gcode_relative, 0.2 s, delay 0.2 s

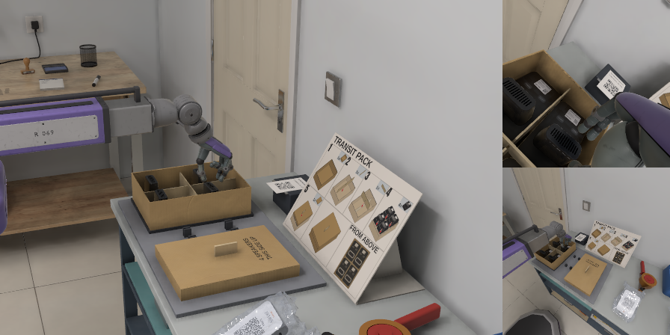R 697 79 137, -14 -2 -99, 97 19 -14, 36, tips 14 22 121, 24 73 123, 6 73 123, -9 30 72, -18 31 63. Base. Camera 220 -1667 945, 30 87 -40, 95 -31 2

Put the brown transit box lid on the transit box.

G91 G1 X-6.3 Y-40.6 Z-0.1 A0.3 B-1.0 C13.4 S36.4
M100 (ring) -0.2 0.8 1.8
